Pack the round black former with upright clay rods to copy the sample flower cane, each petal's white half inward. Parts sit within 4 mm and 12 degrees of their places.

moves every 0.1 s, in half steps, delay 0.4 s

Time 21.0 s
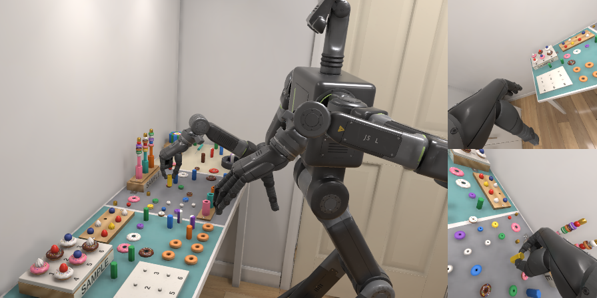C520 R460652601500600500404500473002t515535624i516561625m507544565r490541557l479540552e550638625 L518595437500600500600500508096t515512623i521394624m504394625r487393622l472396602e618562423

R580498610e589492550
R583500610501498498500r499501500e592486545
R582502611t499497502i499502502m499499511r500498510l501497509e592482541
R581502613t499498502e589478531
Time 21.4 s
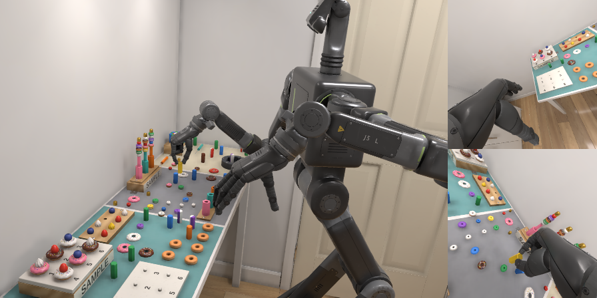C520 R470642615499600500404499473000t516539623i516557624m507545563r490542557l478541551e556637635 L518595437500600500600500508096t515512623i521394624m504394625r487393622l472396602e617562423

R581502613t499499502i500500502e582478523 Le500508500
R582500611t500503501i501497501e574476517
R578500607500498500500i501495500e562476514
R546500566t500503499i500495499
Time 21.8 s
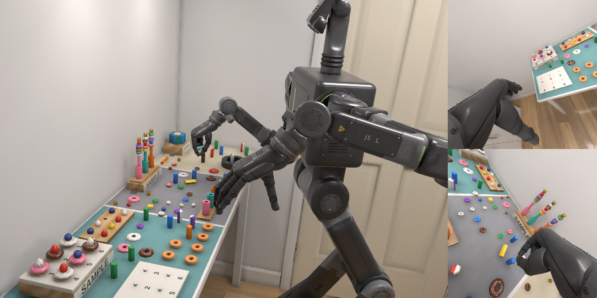C520 R488642638499600500404499472000t516541623i516555624m507544565r490542558l478541553e576634644 L519595437500600500600500508096t515512623i521394624m504394625r487393622l472396602e618562423

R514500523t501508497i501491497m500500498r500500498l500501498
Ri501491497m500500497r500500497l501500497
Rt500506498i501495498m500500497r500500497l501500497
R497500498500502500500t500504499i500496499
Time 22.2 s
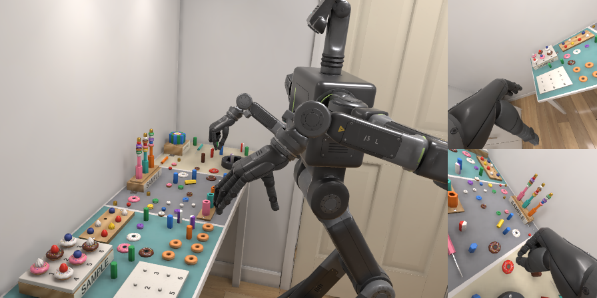C520 R506642661499600500404499471000t515541625i517555626m506543574r490540566l479539560e592629648 L519595437500600500600500508096t515512623i521394624m504394625r487393622l472396602e617563422

R493500493501508498500t500496500i500504500m500500501r500500501l500500501
R484500483502518492500t500486500i499512500m500500503r500500502
R473500472507530488500t500482500i499516499l500500503
R460500459510544483500t500486500m500500502r500500502
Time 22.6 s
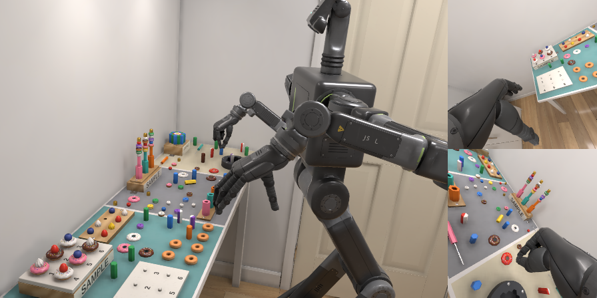C520 R507642664499600500404499471000t515542624i516553626m506544571r490540563l479539557e593629648 L518595437500600500600500508096t515512623i521394624m504394625r487393622l472396602e617563422

R448500447516558482500t500493500
R442500441522566480500e401520486
R438500436524570480500
R444498442525562482500
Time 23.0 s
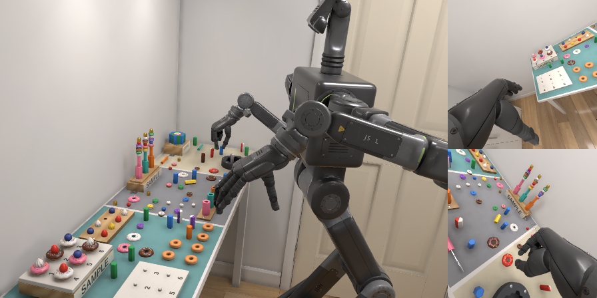C520 R505642661504600502402504483007t515531624i516562626m506544573r490540565l479539558e591630648 L519595437500600500600500508096t515512623i521394624m504394625r487393622l472396602e617563422

R460498461521544489500e414508468
R473498479515528495500e442530408
R482502484511520497500e451540359
R487504480509518494500e458528371
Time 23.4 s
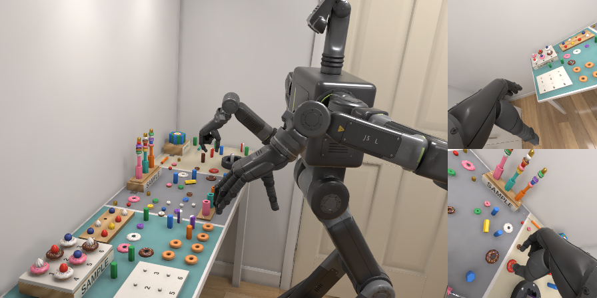C520 R495643649521597510406517529018t515524624i515570625m506543574r490540566l479539560e571634645 L518595437500600500600500508096t515512623i521394624m504394625r487393622l472396602e617563422

R485504482511518493500e465510412
R482502484510518495500e470500439
R475508480513524494500e468496445
R462522463524540491500e455488432
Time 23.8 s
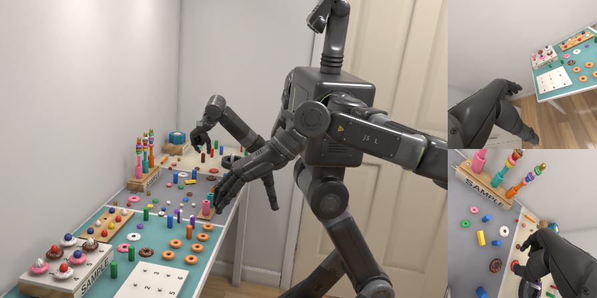C520 R488642642529594515417517554018t515524624i515570625m506543574r490540566l479539560e556639628 L518595437500600500600500508096t515512623i521394624m504394625r487393622l472396602e617563423

R452534449535550489500e445482421
R452544449537548490500
R460548459530538493500
R474540474521526496500
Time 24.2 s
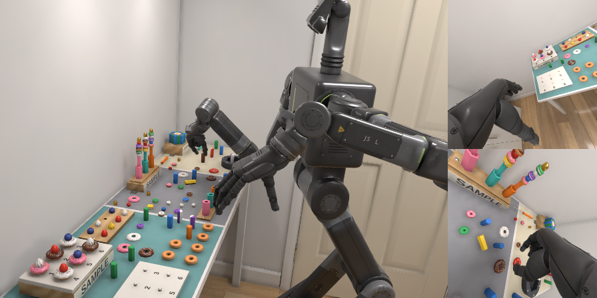C520 R485643638536592517427516567018t515524624i515570625m506543574r490540566l479539560e548639612 L518595437500600500600500508096t515512623i521394624m504394625r487393622l472396602e617563423

R485526486513516498500
hold
hold
hold
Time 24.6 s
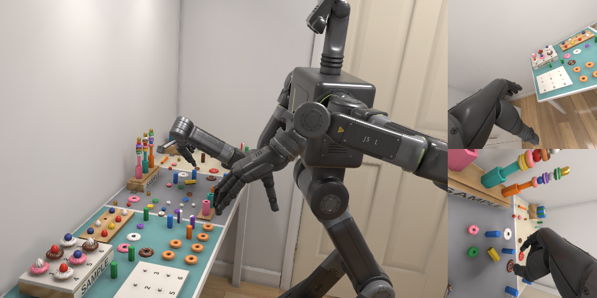C520 R476652627550583525456500590018t515524624i515570625m506543574r490540566l479539560e536635598 L518595436500600500600500508096t515512623i521394624m504394625r487393622l472396602e617563423

R499500502
R499502502
R498506503
R500514504
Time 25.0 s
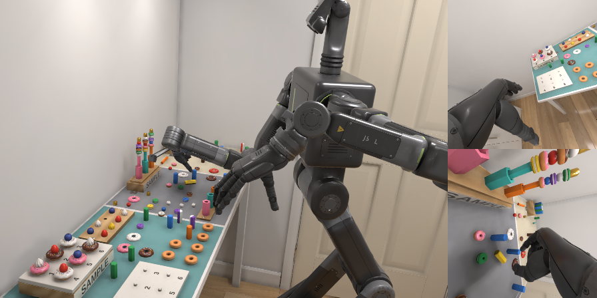C520 R475654626551582526461496592018t515524624i515570625m506543574r490540566l479539560e535634597 L518595437500600500600500508096t515512623i521394624m504394625r487393622l472396602e617563423

R501530503e508504514
R501548503500498500500e509506524
R499560502e507506530
R499560502e506506520
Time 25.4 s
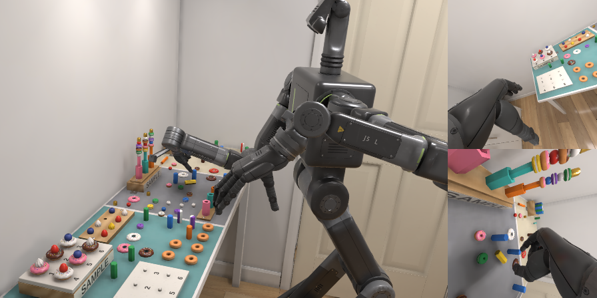C520 R475655626551582526460496592018t515524624i515570625m506543574r490540566l479539560e535634597 L518595437500600500600500508096t515512623i521394624m504394625r487393622l472396602e617563423

R499546502
R499528502
hold
hold
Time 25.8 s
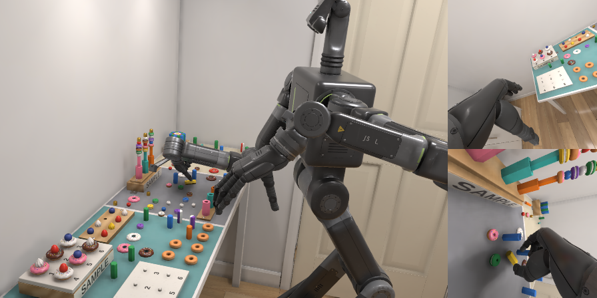C520 R475665626551582526460496591018t515524624i515570625m506543574r490540566l479539560e537635601 L518595437500600500600500508096t515512623i521394624m504394625r487393622l472396602e617563423

R501504503t503500500
hold
Rt503505500i500497500
Rt502505500i499496500
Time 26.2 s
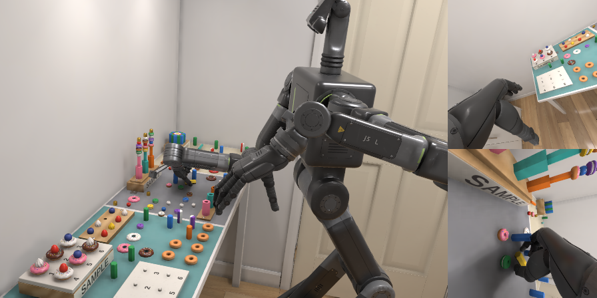C520 R475670626551582526460496591017t513524624i515570625m506543574r490540566l479539560e538636602 L518595437500600500600500508096t515512623i521394624m504394625r487393622l472396602e617563423

Ri500496500
Rt502505500i500495500
Ri500495500
Rt502505500i500495500
Rt503505500i501494500
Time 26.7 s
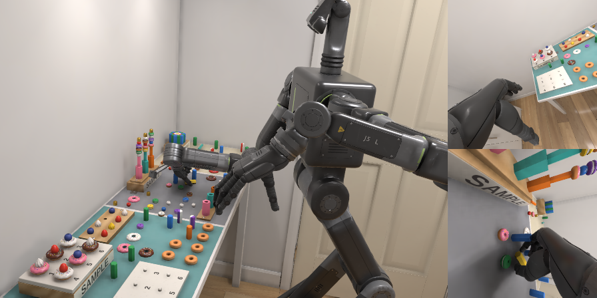C520 R475670626551582526460496591014t512526624i515567625m506543574r490540566l479539560e538636602 L518595437500600500600500508096t515512623i521394624m504394625r487393622l472396602e617563423

Rt503505500i501493500
Rt502505500i501493499
Rt502502499i501495498
Rt502507498i501491497m500500498r500500498l500500498
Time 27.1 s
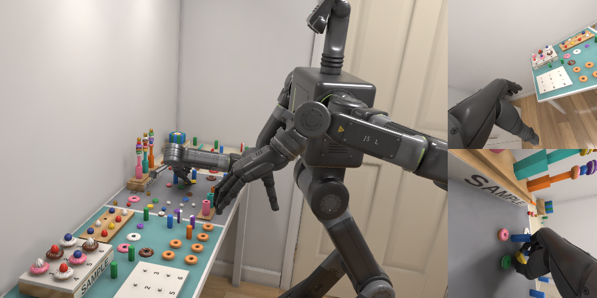C520 R475670626551582526460496591009t513530624i515564626m506543574r490540566l479539560e538636602 L518595437500600500600500508096t515512623i521394624m504394625r487393622l472396602e617563423

Rm500500497r500500497l500500497
Ri501492498
R502500501m500500497r500500497l501500497
R500496500m500500497r500500497
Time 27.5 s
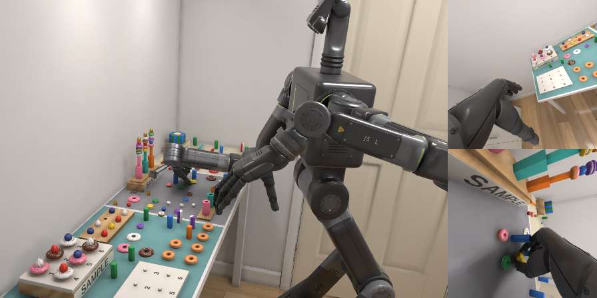C520 R475670626551582526460496591006t513531624i515561626m506544574r490540566l479539560e538636602 L518595437500600500600500508096t515512623i521394624m504394625r487393622l472396602e617563423

R500492500i501493498m500500497l501501498
R499484502t502506499i501496499m500500497r500501498l500501498
R499474502t501506499
R499462502
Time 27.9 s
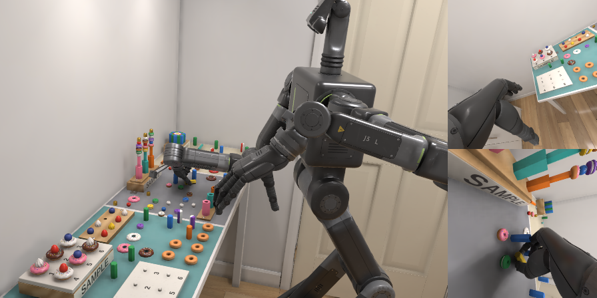C520 R475670626551582526460496591006t513531624i515560626m506544570r490540562l479539556e538636602 L518595437500600500600500508096t515512623i521394624m504394625r487393622l472396602e617563423

R499450502r499501500l500500501e491494488
R499438502498500499500t500506498m500500501e490492470
R497422498494500501500e488490455
R494416494488498509500e485488456
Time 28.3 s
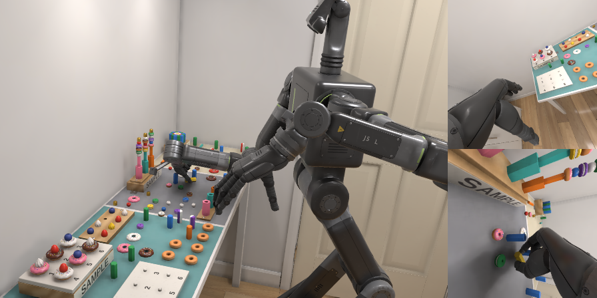C520 R475666626551582526460496591006t515531625i516560626m506544567r491541560l479540554e538636602 L518595437500600500600500508096t515512623i521394624m504394625r487393622l472396602e617563423

R491426488477494519500
R490444482465490530500e501498487
R485470474455486543500e519510512
R483490471448482550500i500494499e536522534
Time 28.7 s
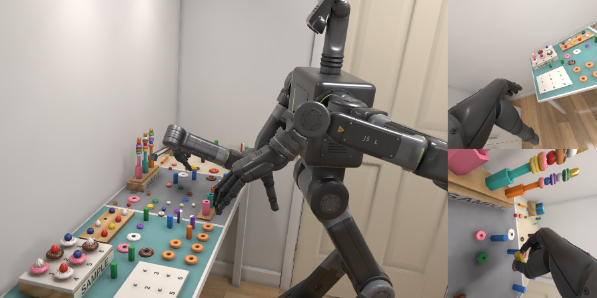C520 R474652626550583524459498591006t514531624i516560626m506544568r490542560l479540555e536634597 L518595437500600500600500508096t515512623i521394624m504394625r487393622l472396602e617563423

R482496468445480558500t500506498i501494498m500500499e554530550
R480500467446480561500t500507498i501492497l500500499e572534558
R482504465448480562500t500509498i501492497m500500498r500500499l500501499e592532568
R481506462448480565500i501493498m500500498r500501498l500501498e610528577
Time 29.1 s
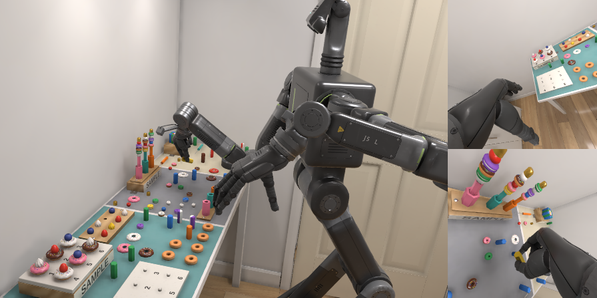C520 R471643620526597502451511586006t514532624i516560626m506544568r490542560l479540555e536634594 L518595437500600500600500508096t515512623i521394624m504394625r487393622l472396602e617563423

R481506462452482567500m500500498e624518586
R482508465456484564500t501508498e621504586
R486514470463488557500t501508498i501492498r500500499e604494576
R488528478470492545500e580488561
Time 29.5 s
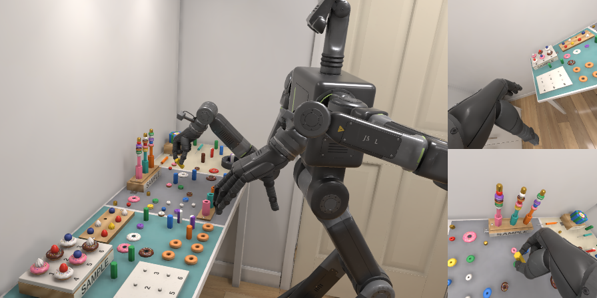C520 R465642610481591462430514570005t514532624i516559625m506544566r490542559l478541554e556641610 L518595437500600500600500508096t515512623i521394624m504394625r487393622l472396602e617563423

R491546485481496531500e555488541
R494558494490498517500e536492518
R497566501i501493498e522498502
R497562501t501505499i501495499e514500497
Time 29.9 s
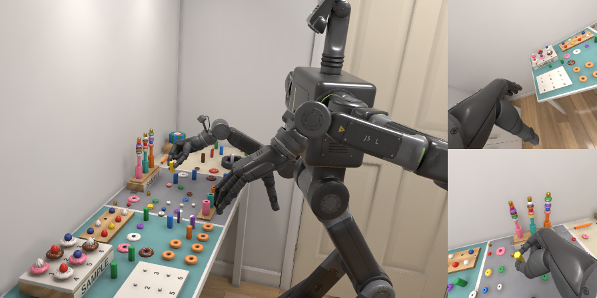C520 R461643603456567440421502561005t514532624i516560626m506544565r490542558l478541553e573642623 L519595437500600500600500508096t515512623i521394624m504394625r487393622l472396602e617563423

R499546502m500500501r500500501l501500501e508500495
R499528502m500500502r500499502e504500498
Ri500495498l501499502e503500499
Rm500500502
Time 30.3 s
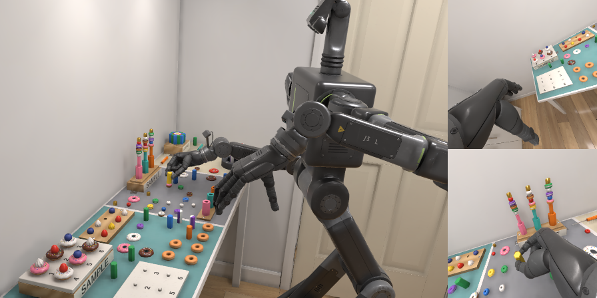C520 R460654601450557435420497560005t514532624i516560626m506544565r490542558l478541553e581640628 L518595437500600500600500508096t515512623i521394624m504394625r487393622l472396602e617563422

hold
hold
R498502503499500497500
hold
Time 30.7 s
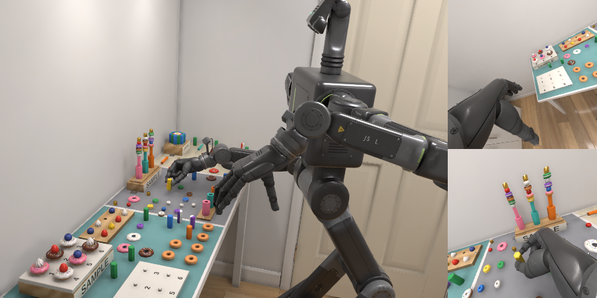C520 R460659601450557435420497560005t514531625i516560626m506544567r490541560l479540554e582640627 L518595437500600500600500508096t515512623i521394624m504394625r487393622l472396602e617563423

R497510505498502496500
R498520503
R499524502
R499522502
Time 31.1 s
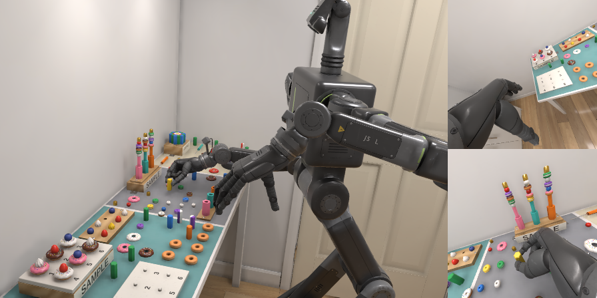C520 R460660601450558435420498560005t514531625i516560625m506544568r490541560l479540554e582640628 L518595437500600500600500508096t515512623i521394624m504394625r487393622l472396602e617563423

R499514502
hold
R497502501
hold
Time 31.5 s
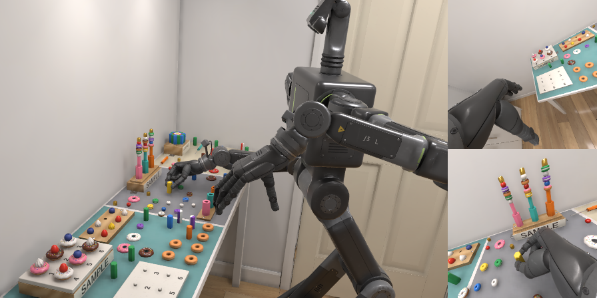C520 R460663602450558435420500560005t514531625i516560625m506544568r490541560l479540554e582640627 L518595437500600500600500508096t515512623i521394624m504394625r487393622l472396602e617563423

Rt500505499i500497500r500500501
Rt500502500i500499500r500500501
Rt500499500i500500499r500500499
Rt500498500i500501499r500500499
Rt500498500i500502500
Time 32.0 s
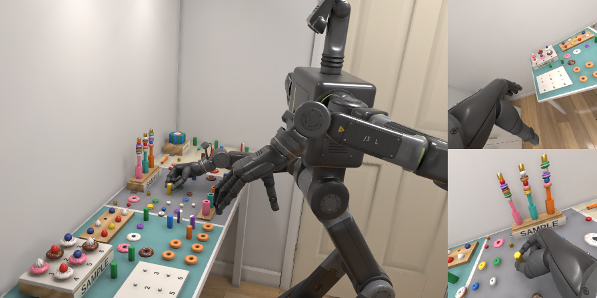C520 R460665601450558435420500560005t514531625i516560626m506544568r490541560l479540554e582640627 L518595437500600500600500508096t515512623i521394624m504394625r487393622l472396602e617563423

Rt500498500i499503500
Rt501495500i500506500m500500501r500500501l500500501
Ri500506500m500499503r500500502l500500502
Rt501497500m500499504r500500503l500500503
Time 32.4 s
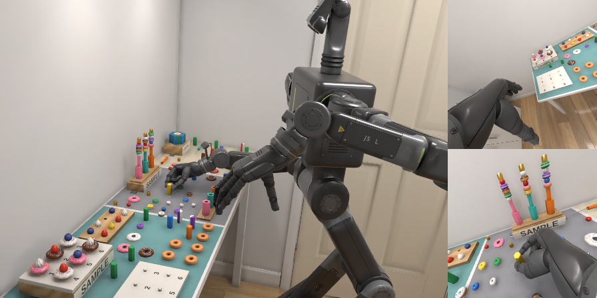C520 R460665601450558435420500561008t514530625i515561625m506544568r490541560l479540555e581640627 L518595437500600500600500508096t515512623i521394624m504394625r487393622l472396602e617563423

Rt501500500r500500503l500500502
R499498502m500500502l500500502
R498486503m500500502r500500502
R498472503r500500502l500500501
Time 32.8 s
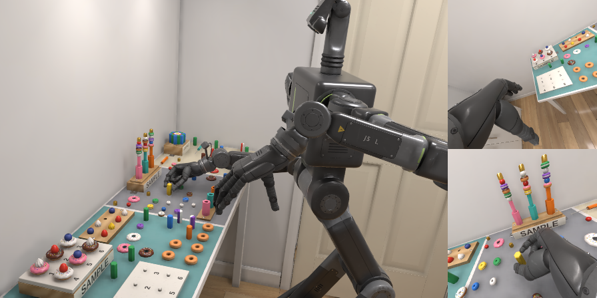C520 R460665601450558435420500561015t514525625i515568625m506543571r490541562l479540556e581640627 L518595437500600500600500508096t515512623i521394624m504394625r487393622l472396602e617563423

R497454501503498499500
R497444501508496495500m500501501r500499501l500499501
R497454501521494492500r500499501
R497474498535490489500
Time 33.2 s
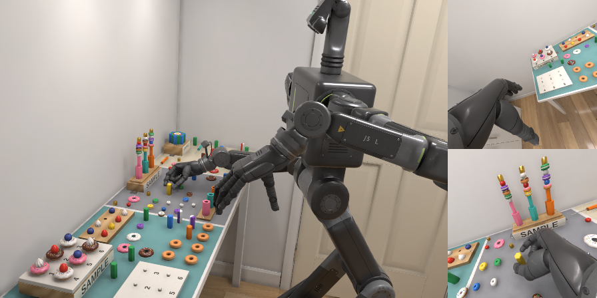C520 R460662602450558435420500561015t515526625i515568626m506543573r490541565l478540558e581640627 L518595437500600500600500508096t515512623i521394624m504394625r487393622l472396602e617563423

R496486495549482481500l501500500
R494492494561476474500
R494494494566472470500
R494496494567470468500
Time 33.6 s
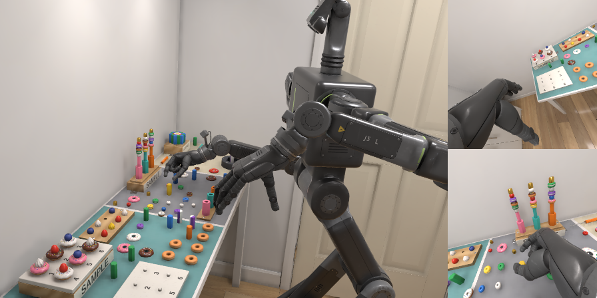C520 R461654602455566440418496558015t515526625i515568626m507544574r490540566l478539559e579640628 L518595437500600500600500508096t515512623i521394624m504394625r487393622l472396602e617563423

R494496494558472467500
R496498495547478470500
R498500496533484478500
R498502499518490485500
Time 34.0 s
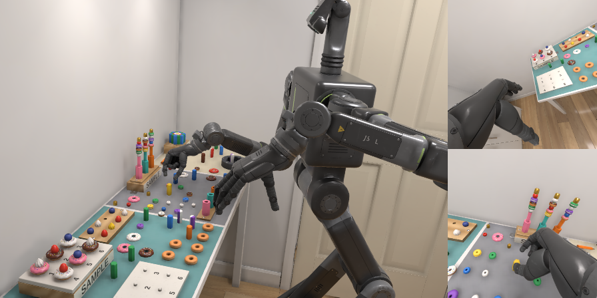C520 R461653601478593470408491539015t515526625i515568626m507544574r490540566l479539559e565638634 L518595437500600500600500508096t515512623i521394624m504394625r487393622l472396602e617563422

R497502501507494493500
hold
hold
hold
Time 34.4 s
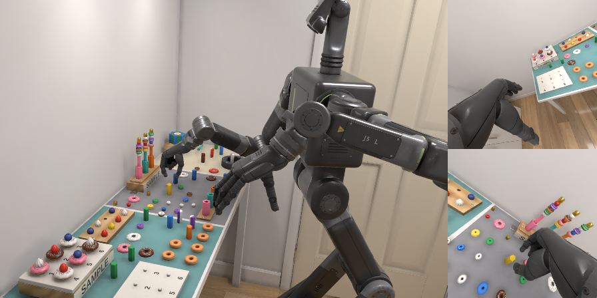C520 R461653601498600498403499523015t515526625i515568626m507544574r490540566l479539559e548634636 L518595437500600500600500508096t515512623i521394624m504394625r487393622l472396602e617563423

R498500499500506500500
R495502497500512500500
R492510498500514500500
R492520498500514500500e498504487
R494534499500510500500e507504493
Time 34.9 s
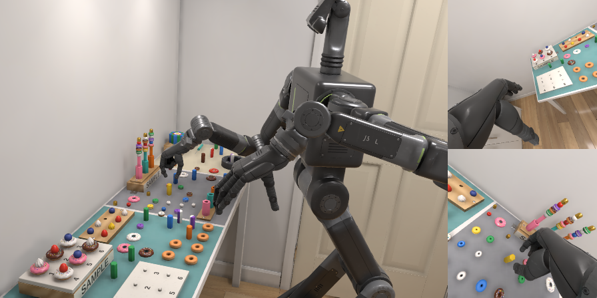C520 R461653601500600500402500522015t515526625i515568626m507544574r490540566l479539559e546634636 L518595437500600500600500508096t515512623i521394624m504394625r487393622l472396602e617563423

R496542502e513504498
R499536502
R499524502
hold
